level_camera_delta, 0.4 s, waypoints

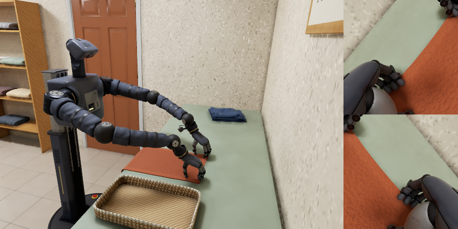R 118 674 1012, 0 100 0, 100 0 6, 47, tips 15 16 124, 20 78 125, 4 78 125, -13 78 121, -27 80 109. L 180 674 1227, 0 100 0, -80 0 59, 46, tips 15 -16 124, 21 -77 125, 4 -77 125, -13 -78 122, -27 -80 109. Base. Camera 691, 1 33 95, 100 -2 0

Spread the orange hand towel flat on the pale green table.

R501503500500500500501t500501500i501501501m500502501l500500500 L501502500500500500499t500500500i500499501m500499500r500500500l500500500 B519500500
